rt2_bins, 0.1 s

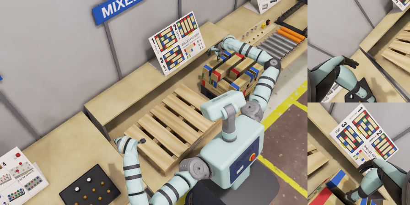R 564 -486 382, 0 0 -100, 100 -3 0, 66, tips 12 0 104, 18 78 105, 4 78 106. L 396 398 496, 0 0 -100, -100 0 0, 81, tips 13 10 103, 18 -89 104, 3 -90 105. Base. Camera -233 619 1674, 50 -35 -80, -67 -74 -9

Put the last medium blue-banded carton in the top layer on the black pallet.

0 122 142 133 128 128 128 48 128 128 128 128 128 128 128 128 128 128 128 128 128 128 128 0 128 128 128 128 128 128 128 128 128 128 128 128
